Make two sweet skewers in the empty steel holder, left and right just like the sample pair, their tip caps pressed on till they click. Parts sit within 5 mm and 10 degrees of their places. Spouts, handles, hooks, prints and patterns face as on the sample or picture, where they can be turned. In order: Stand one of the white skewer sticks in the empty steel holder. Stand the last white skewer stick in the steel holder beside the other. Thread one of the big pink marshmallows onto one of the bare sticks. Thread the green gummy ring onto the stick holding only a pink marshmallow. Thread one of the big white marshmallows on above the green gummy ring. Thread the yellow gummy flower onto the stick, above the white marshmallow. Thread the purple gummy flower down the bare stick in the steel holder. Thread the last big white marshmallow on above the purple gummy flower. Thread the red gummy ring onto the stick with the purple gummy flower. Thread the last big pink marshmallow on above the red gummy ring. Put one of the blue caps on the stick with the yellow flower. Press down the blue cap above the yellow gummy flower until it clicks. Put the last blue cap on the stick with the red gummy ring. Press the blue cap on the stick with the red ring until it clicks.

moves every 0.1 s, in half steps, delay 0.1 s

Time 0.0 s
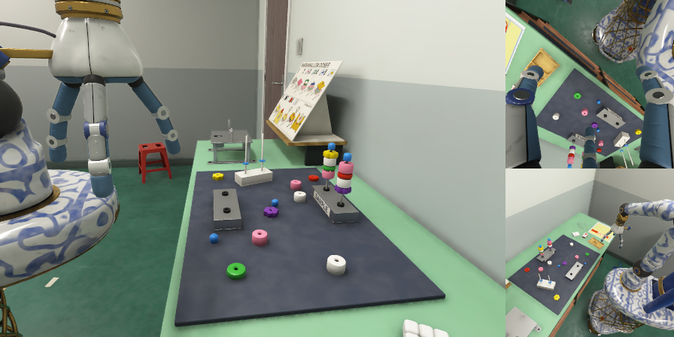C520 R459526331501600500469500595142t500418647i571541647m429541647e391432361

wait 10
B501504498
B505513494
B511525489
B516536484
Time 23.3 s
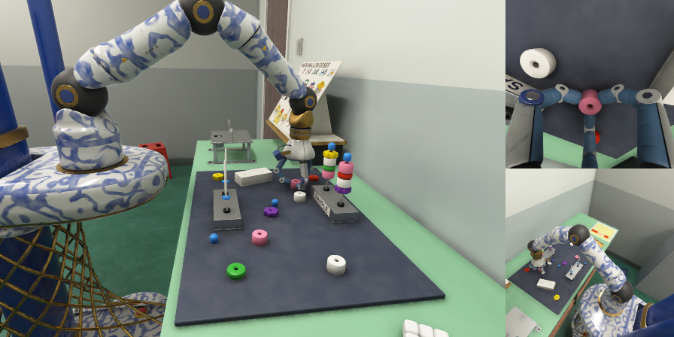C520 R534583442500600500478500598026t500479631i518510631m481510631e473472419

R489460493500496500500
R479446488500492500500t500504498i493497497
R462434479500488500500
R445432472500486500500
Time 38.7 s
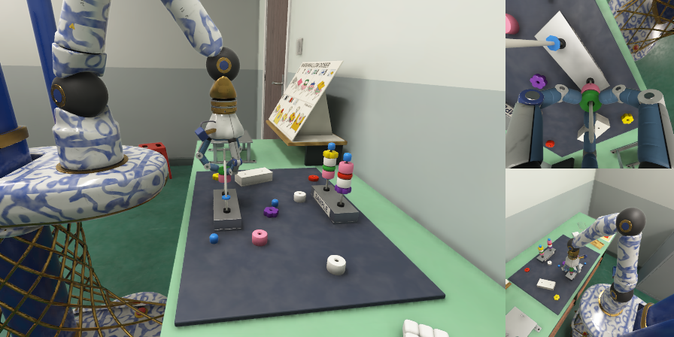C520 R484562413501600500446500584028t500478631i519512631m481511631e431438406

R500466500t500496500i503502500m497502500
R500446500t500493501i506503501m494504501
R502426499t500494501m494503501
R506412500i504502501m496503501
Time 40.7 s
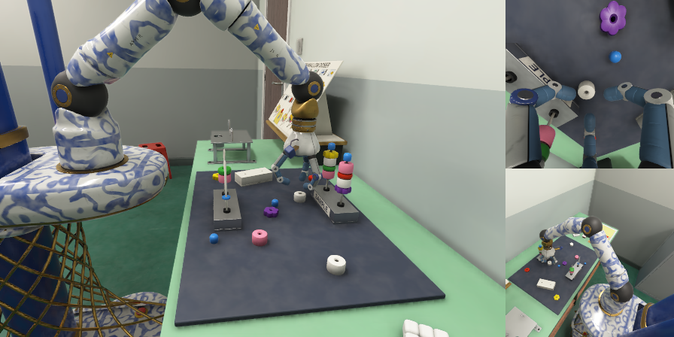C520 R533574422500600500446499584045t500470632i526515632m473515632e467465404

hold
hold
hold
R500518500
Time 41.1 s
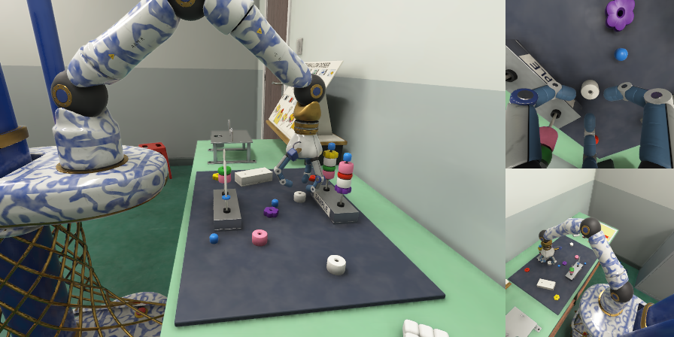C520 R534575422500600500446500584045t500470632i526515632m473515632e469467405

R500536500
R500538500
R498528501
R498514501
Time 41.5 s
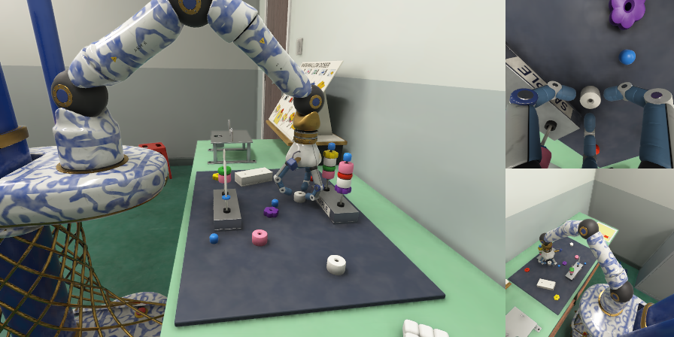C520 R534581422500600500446500584045t500470632i526515632m473515632e471470405

hold
R500500500
hold
Rt500501500i498498500m502499500
R500502500t500506500i493496500m507496500
Rt500511500i490494500m510494500
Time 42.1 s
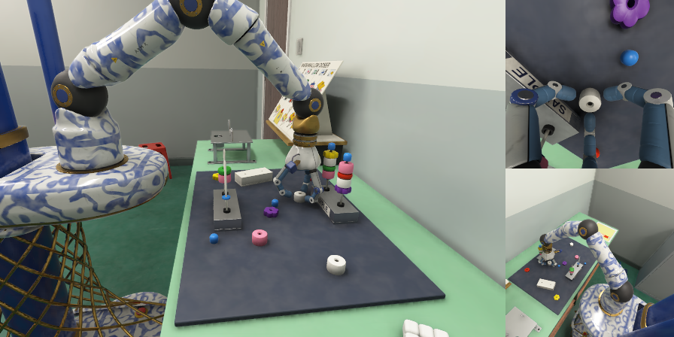C520 R534583422501600500446500584043t500470632i525515632m474515632e471471405

R500502500t500512500i490494500m510494500
Rt500501500i498499499m502499499
Rt500500498i497498497m503498497
Rt500502497i495497495m506497495
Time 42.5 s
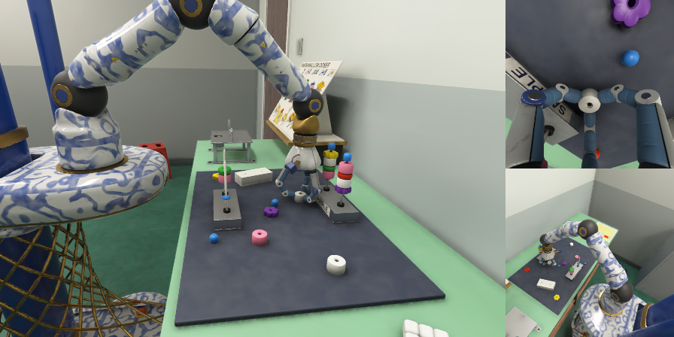C520 R534583422501600500446500584028t500478633i519511633m481511633e471471405

Rm505497496
R500498500t500505498i494497497m506497497
R500488500
R497474499
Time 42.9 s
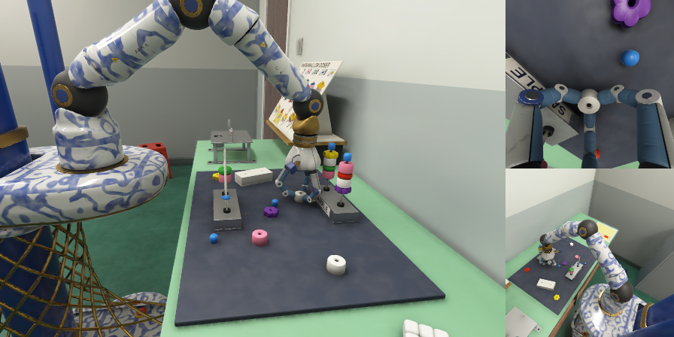C520 R534583422500600500446500584026t500478631i518510631m482510631e471471405

R487456498
R474440498m506496497
R454428494
R436422491
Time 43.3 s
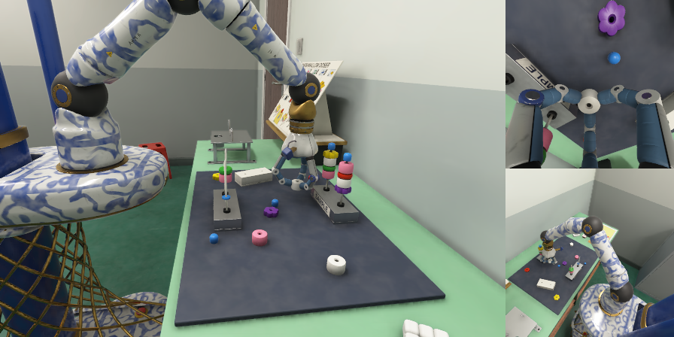C520 R530572421501600500446500584026t500479632i518510631m482510632e467465404

R424422491
R419426490
R415432490
R412436488
